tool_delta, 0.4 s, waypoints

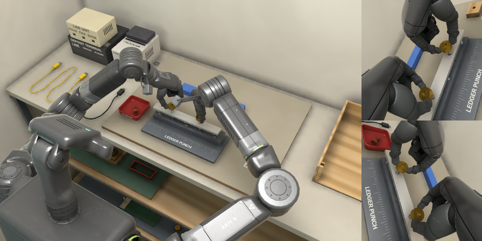R 12 884 824, 0 100 0, -23 0 97, 11, tips 15 28 124, 16 63 126, 7 45 63, -10 43 56, -22 42 51. L -78 884 880, 0 100 0, -95 0 -32, 11, tips 15 -28 124, 15 -63 125, 6 -44 63, -10 -42 56, -22 -41 51. Base. Camera 1876, -4 74 67, 100 6 0

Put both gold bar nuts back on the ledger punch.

R499503506500500500489t501515496i502485495m500500500r500499500l500500500 L499500506500500500489t501487496i502513496m500500500r500500500l500500500 B500500500
